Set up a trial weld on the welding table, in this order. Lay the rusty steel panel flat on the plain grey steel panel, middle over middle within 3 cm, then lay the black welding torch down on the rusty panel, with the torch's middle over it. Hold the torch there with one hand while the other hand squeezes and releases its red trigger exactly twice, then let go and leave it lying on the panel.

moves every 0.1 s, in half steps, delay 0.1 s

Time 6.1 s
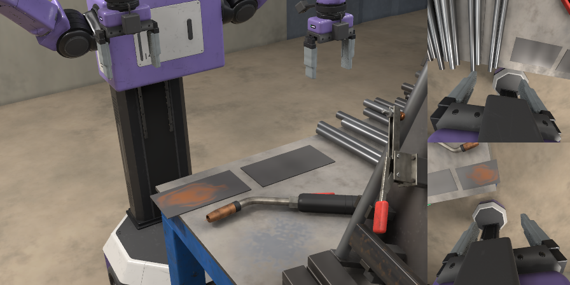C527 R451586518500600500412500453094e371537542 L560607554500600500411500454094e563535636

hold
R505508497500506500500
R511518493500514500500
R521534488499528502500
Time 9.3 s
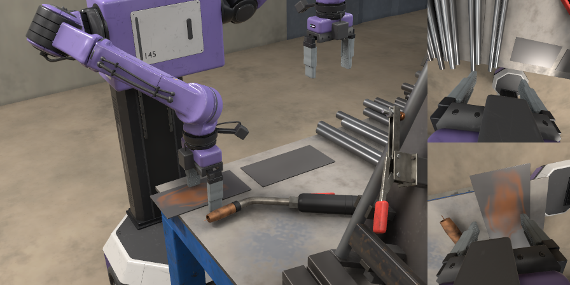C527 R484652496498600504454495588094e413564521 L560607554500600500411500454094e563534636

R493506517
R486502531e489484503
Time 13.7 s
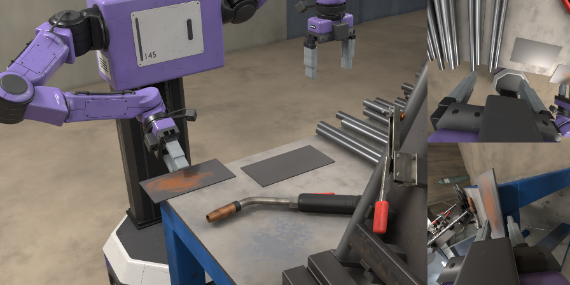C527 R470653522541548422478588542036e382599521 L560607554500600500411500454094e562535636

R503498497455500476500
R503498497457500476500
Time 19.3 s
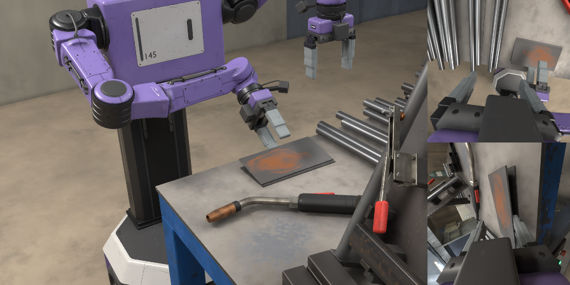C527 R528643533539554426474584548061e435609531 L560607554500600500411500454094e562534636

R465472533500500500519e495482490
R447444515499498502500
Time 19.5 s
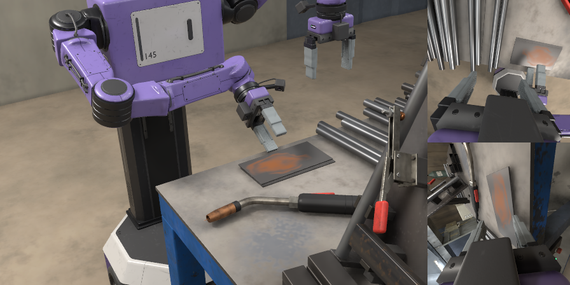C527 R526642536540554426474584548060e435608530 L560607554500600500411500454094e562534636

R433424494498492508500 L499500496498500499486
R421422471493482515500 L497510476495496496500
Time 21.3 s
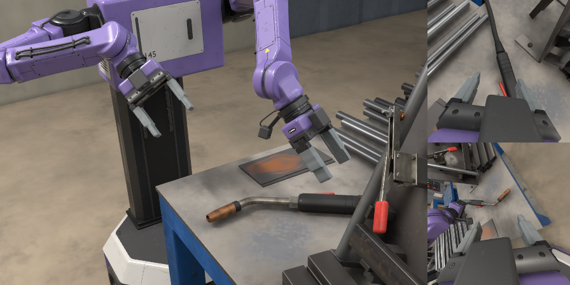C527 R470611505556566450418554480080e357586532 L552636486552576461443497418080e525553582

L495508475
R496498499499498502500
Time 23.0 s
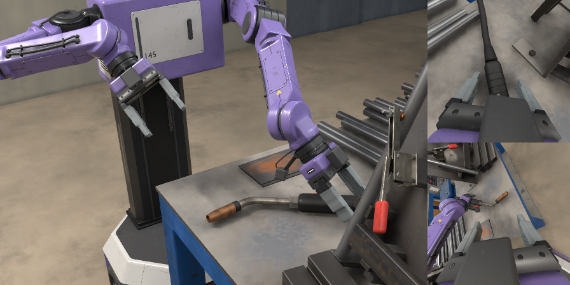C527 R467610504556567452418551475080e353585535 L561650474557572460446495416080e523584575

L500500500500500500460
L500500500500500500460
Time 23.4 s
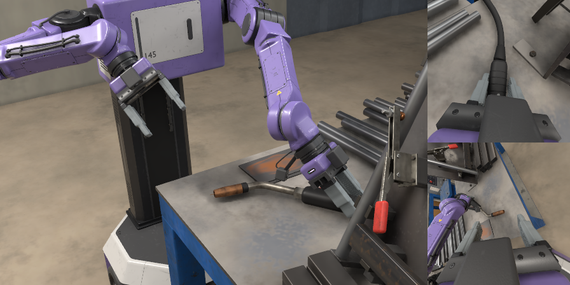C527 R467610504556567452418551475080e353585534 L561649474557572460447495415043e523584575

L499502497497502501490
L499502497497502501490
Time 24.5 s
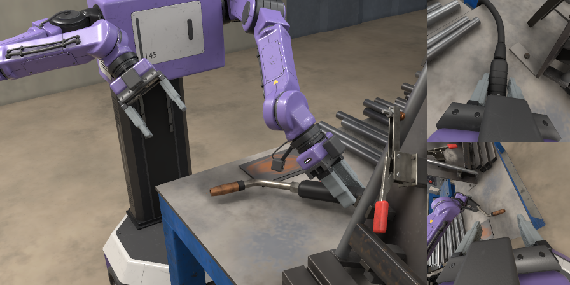C527 R467610503556568452417551475080e353585535 L558641474557572460447495415043e523575576

L465406571501504498500
L466438603503504499500
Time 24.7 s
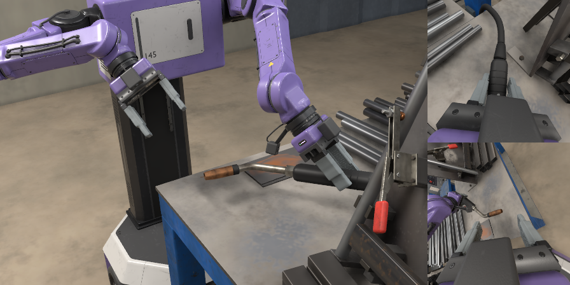C527 R467610503556568452418551475080e353585535 L556633476557572460447495415043e524565578

L471466627503504497500
L475484641505502497500e474378571
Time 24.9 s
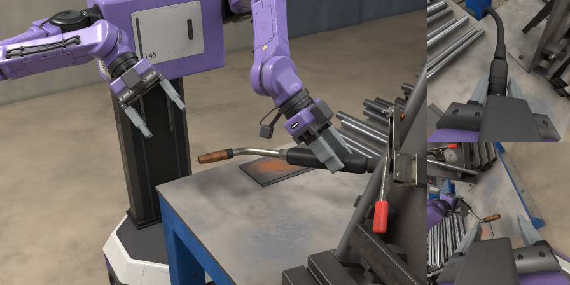C527 R467610503556568452418551475080e353585535 L553627483557572460446496416043e523553582

L478490644e469394572
L478498644505502497500e468410570
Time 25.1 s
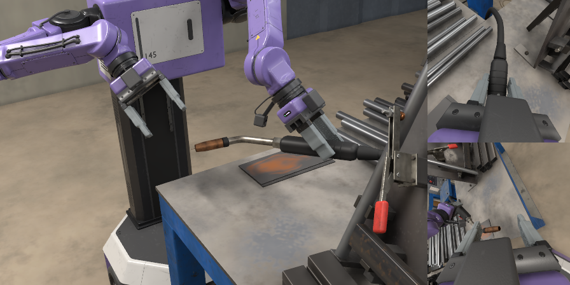C527 R467610503556568452418551475080e353585535 L551626493557572460445497416043e521543587

L480512632e480432557
L481532616503502497500e488458538
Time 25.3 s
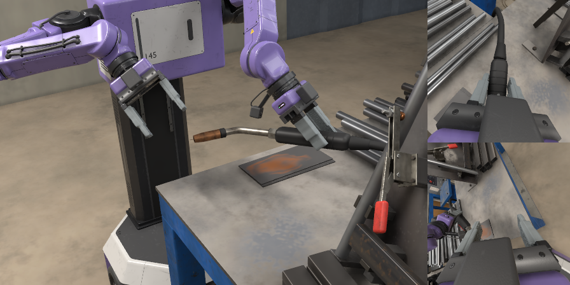C527 R467610503556568452418551475080e353585535 L550626504557572461445498416043e519536593

L485556581e508492509
L489574549e512520483
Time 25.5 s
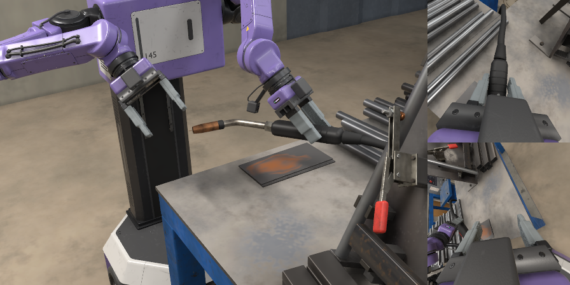C527 R467610503556568452418551475080e353585534 L548628514557572461445499417043e518531597

L493580523e511538466
L493576510e514542462
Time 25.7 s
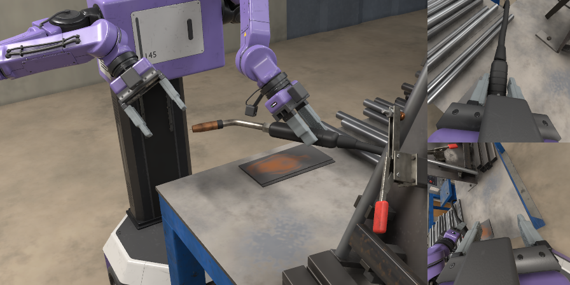C527 R467610504556568452418551475080e353585535 L548634519558572461444500417042e518532596

L494560505e518538470
L494542505e524532478
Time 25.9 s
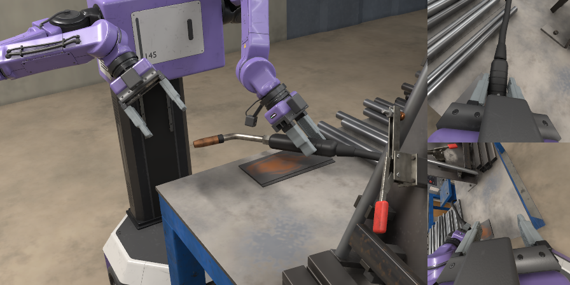C527 R467610503556568452417551475080e353585535 L548641520558572462445500417043e519535593

L497522503
hold
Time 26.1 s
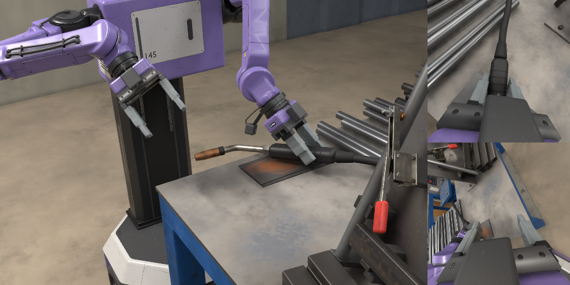C527 R467610503556568452417551475080e353585535 L547646520558572462445500417043e520538591

hold
hold
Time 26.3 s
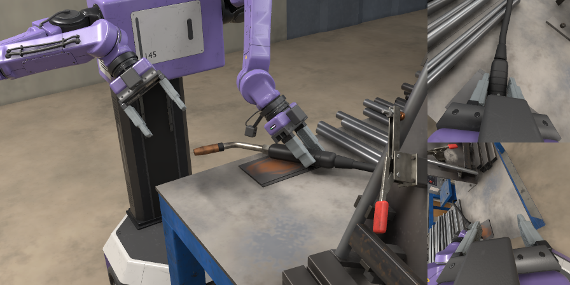C527 R467610503556567452418551475080e353585535 L547647520558572462445500417042e522539590

hold
hold
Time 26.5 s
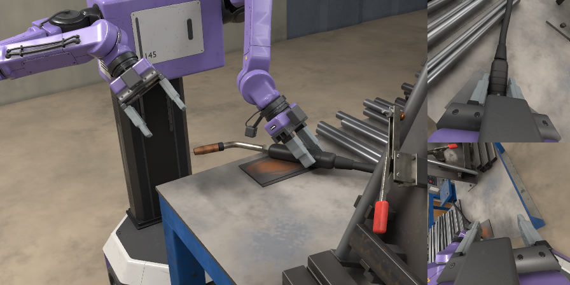C527 R467610503556568452418551475080e353585535 L547647520558572462445500417042e522539590

hold
hold
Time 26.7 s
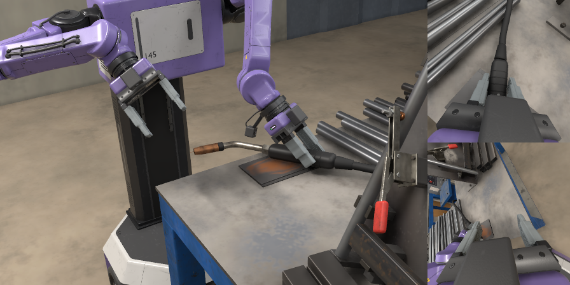C527 R467610503556568452418551475080e353585535 L547647520558572462445500417042e522539590

hold
hold
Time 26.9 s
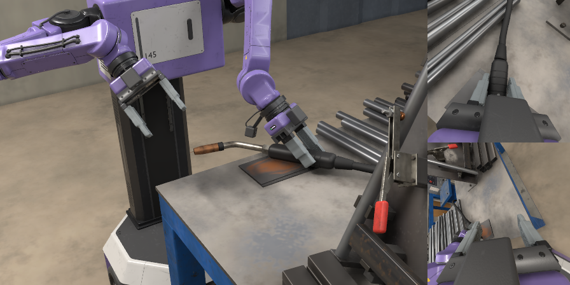C527 R467610503556568452418551475080e353585535 L547647520558572462445500417042e522539590

hold
hold
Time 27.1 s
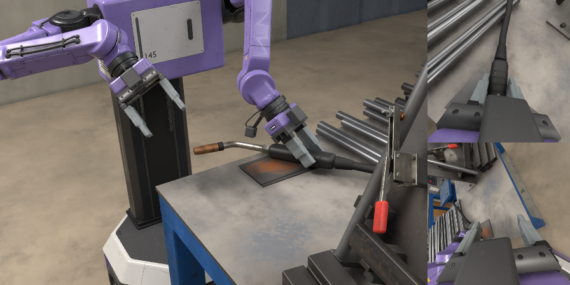C527 R467610503556567452418551475080e353585535 L547647520558572462445500417042e522539590

hold
L499502502500500500513
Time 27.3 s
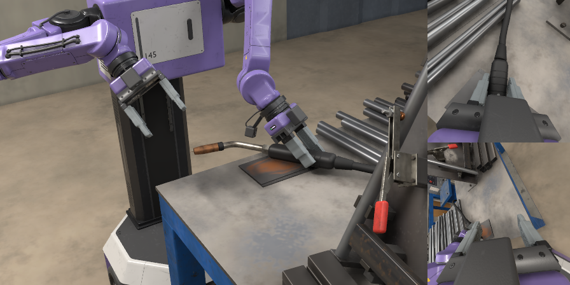C527 R467610503556568452418551475080e353585535 L547647520558572462445500417042e522539590

hold
hold
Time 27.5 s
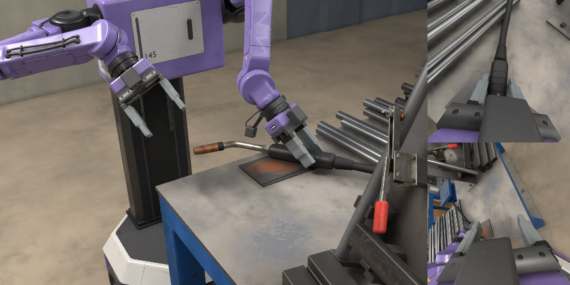C527 R467610503556567452418551475080e353585535 L547647520558572462445500417055e522539590

hold
hold
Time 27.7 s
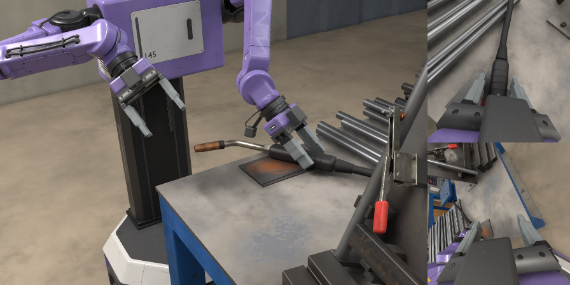C527 R467610504556567452418551475080e353585535 L547647520558572462445500417055e522539590

hold
L503500499505500506500
L503502497508500513500
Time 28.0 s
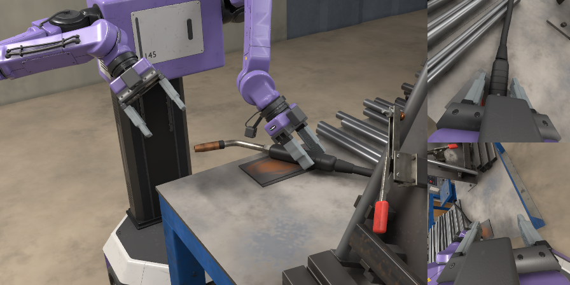C527 R467610504556567452418551475080e353585535 L547647520558572462445500417055e522539590

L506506495516500524500
L508508496520500531500
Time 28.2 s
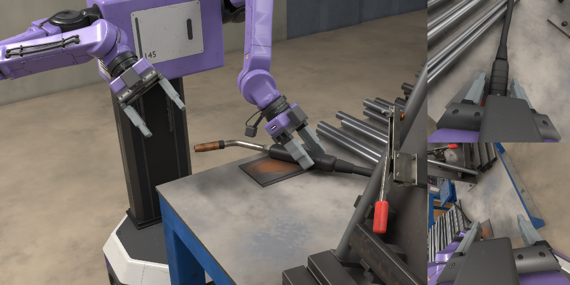C527 R467610504556567452418551475080e353585535 L547647520556574463445500417055e524540590

L510506495524500537500
L510506495525498539500
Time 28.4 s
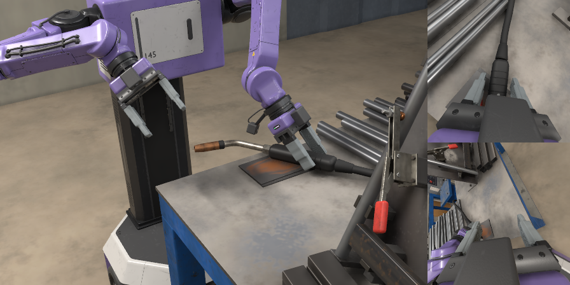C527 R467610504556567452418551475080e353585535 L548648520550580467445500417055e529540591

L510506495525498541500
R504500501499498502500 L508508494525500541500
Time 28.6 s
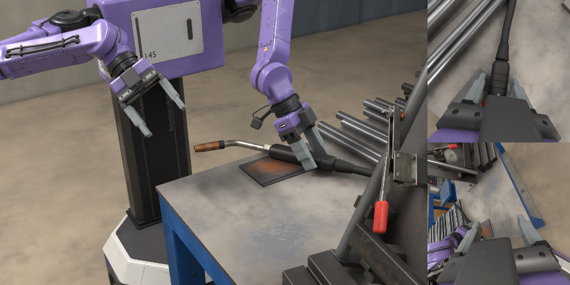C527 R467610504556567452418551475080e353585535 L549648519542587473445500417055e537542593

R522502505496494505500 L508506494525500541500
R547506510495486509500 L508506496527500542500e568566509
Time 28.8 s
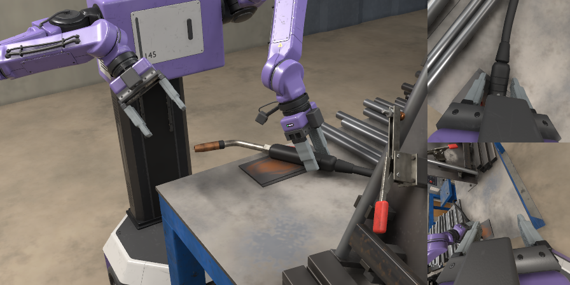C527 R467610504556567452418551475080e353585534 L549649519532592479445500416055e544546594

R579512516493478517500e580510443 L508504496527500542500
R604518524492470520500e606510435 L509506497527500542500
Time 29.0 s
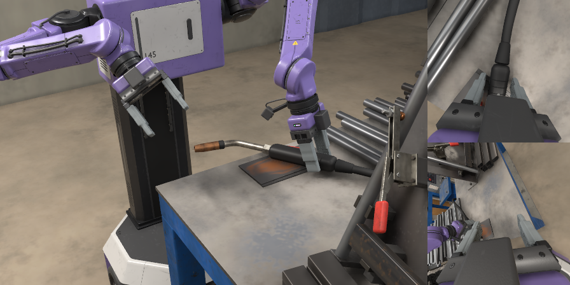C527 R469610504556568452417549472080e356585532 L550649518522597486445500416055e549550595

R618524532488466526500e623506434 L509504497525500541500
R622528540488462526500e633498443 L508504496525500541500
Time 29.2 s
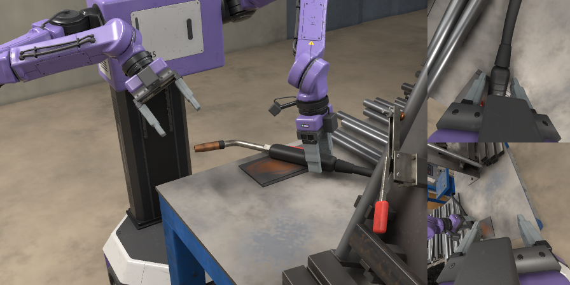C527 R477611505556570455417544465080e363586527 L550650518511599494445500416055e553556595

R620532546485462527500e634494454 L508500496525500539500
R618536551485462527500e635492464 L505500497524500537500
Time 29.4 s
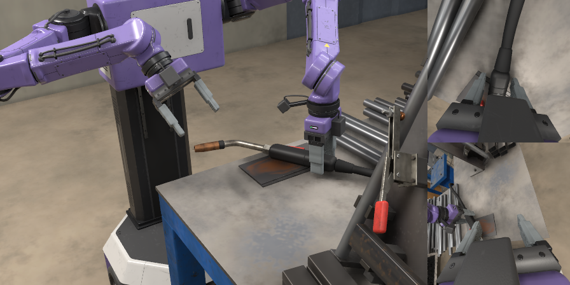C527 R487614508555573459418537456080e374586522 L551650518499600501446500416055e555561594

R616540557485462527500e636490475 L503500497520500531500
R613544562488460526500e634488485 L503502499514500523500
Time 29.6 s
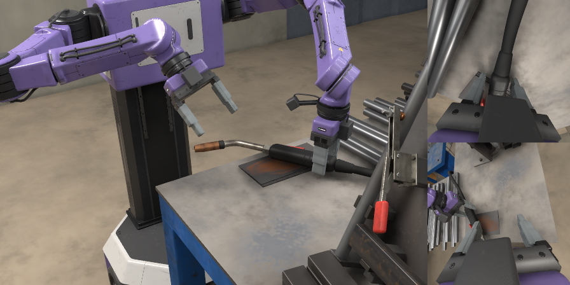C527 R496616512553575461421529446080e385585519 L552650517489599508445500416055e555567592

R609550567488460526500e633490497 L503500499508502515500
R603554572488462526500e630492505 L500500500504502508460
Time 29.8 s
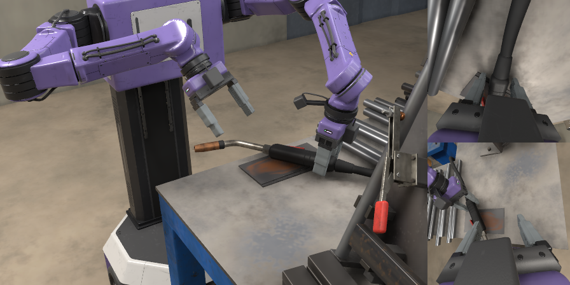C527 R505620516552578464425521437080e395585517 L552650517481597513446500416055e554572590

R596556574488464526500e626496514 L500498500501500503460
R588556573488466524500e617502522 L499500502500500500460
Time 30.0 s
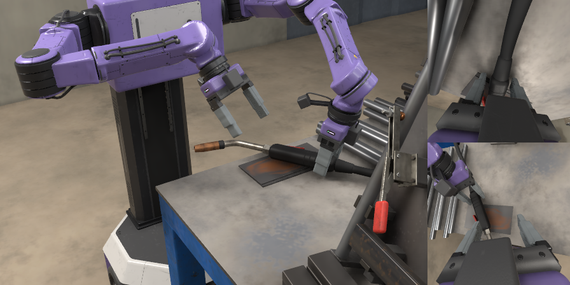C527 R514624522549580467431513429080e406584517 L552650517478597514445500417042e553574589

R570548564490472518500 L499500502500500500490
R554538550494478513500 L500500500500500500490
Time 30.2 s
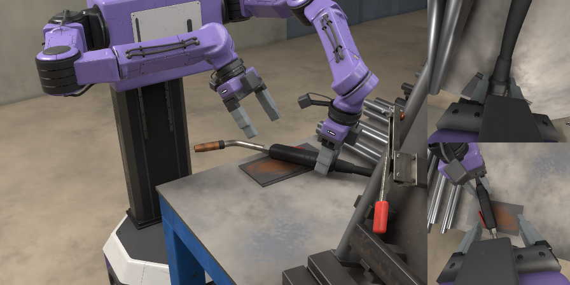C527 R521629527547583469437506422080e416584518 L552650517478597514445500416042e553574589

R530524530496486507500 L500500500500500500490
hold
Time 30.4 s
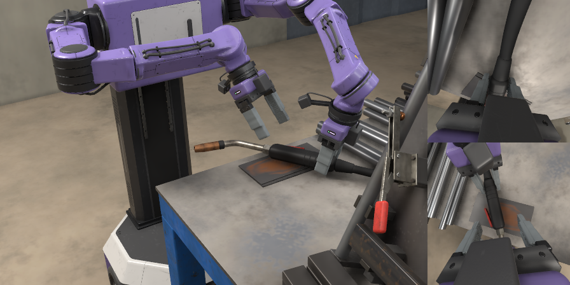C527 R526632532545584470443502418080e422584520 L552650517478596514445500416042e553574589

hold
hold
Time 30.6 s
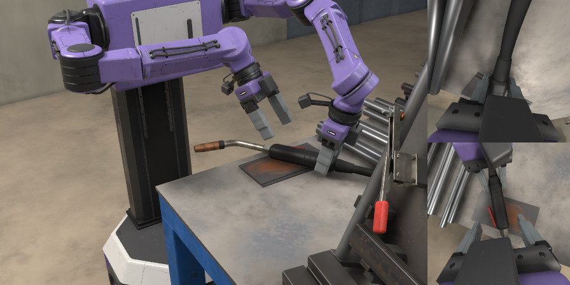C527 R528634534544585471445500416080e425584521 L552650517478596514445500416042e553574589

hold
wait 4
R500502500
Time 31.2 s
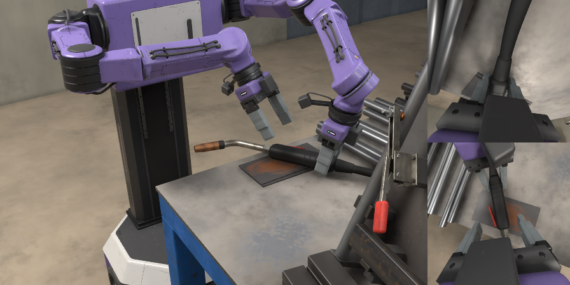C527 R528634534545585471445500416080e425584521 L552650517478596514445500416042e553574589

hold
hold
R508516494
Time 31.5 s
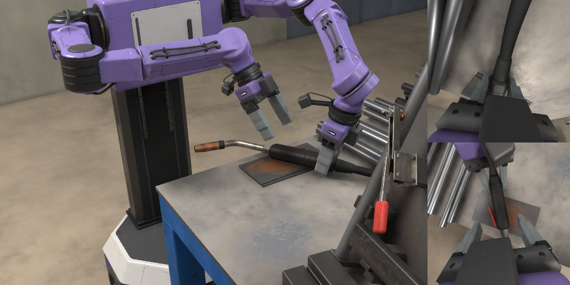C527 R528634534545585471445500416080e425584521 L552650517478596514445500416042e553574589

R517532486500498500500
R526548479
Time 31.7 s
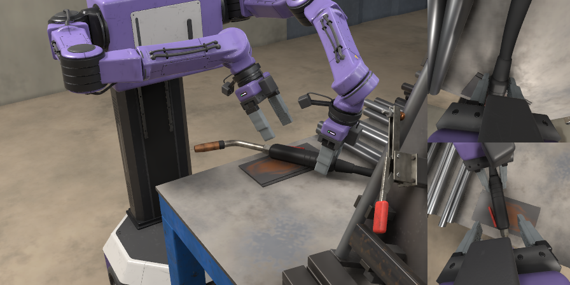C527 R529634534545585471445500416080e425584521 L552650517478596514445500416042e553574589

R529556475500496500500
R527554479
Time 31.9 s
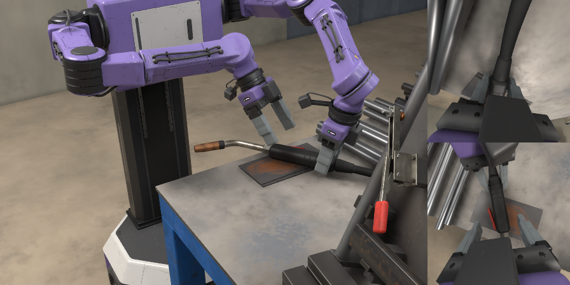C527 R530638532545585471446500416080e426586521 L552650517478596514445500416042e553574589

R526548483
R521540486
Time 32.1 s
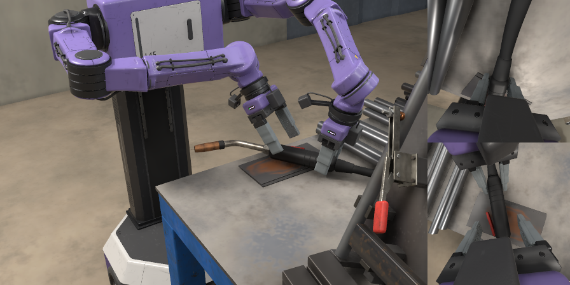C527 R533642530545585472447500415080e428589522 L552650517478596514445500416042e553574589

R518534489e516524509
R513522493e508520507
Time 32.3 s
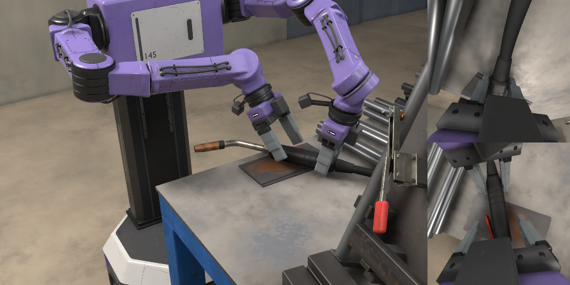C527 R535646529545585472447500415080e429591523 L552650517478596515445500416042e553574589

hold
R503502499
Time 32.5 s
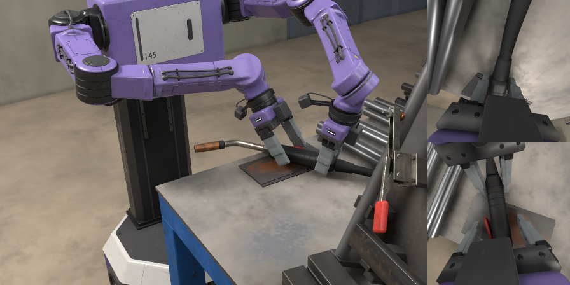C527 R536648528545585472447500415080e430592524 L552650517478596515445500416042e553574589

R500502500500500500460
R500500500500500500460
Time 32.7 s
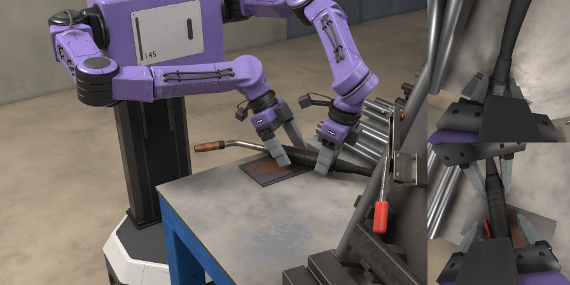C527 R536649528545585472447500415080e430593524 L552650517478596514445500416042e553574589

R500500500500500500460
R498500499500500500460
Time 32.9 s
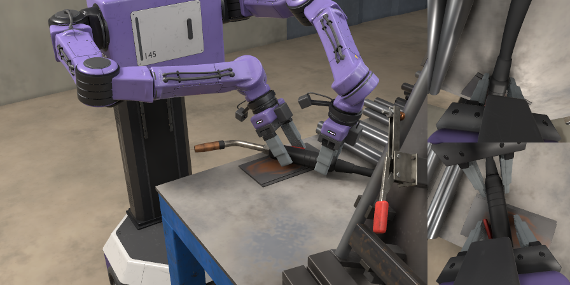C527 R536649528545585472447500415051e430593524 L552650517478596514445500416042e553574589

R499500502500500500490
R499500502500500500490
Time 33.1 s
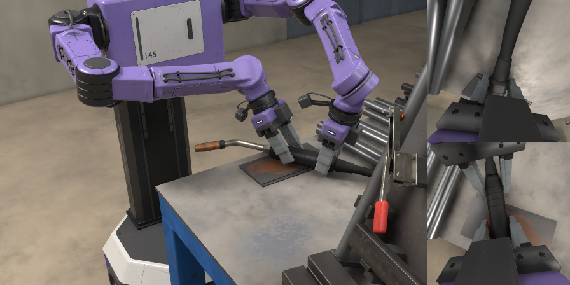C527 R536649528545585472447500415045e430593524 L552650517478596515445500417042e553574589

R499500502500500500490
hold
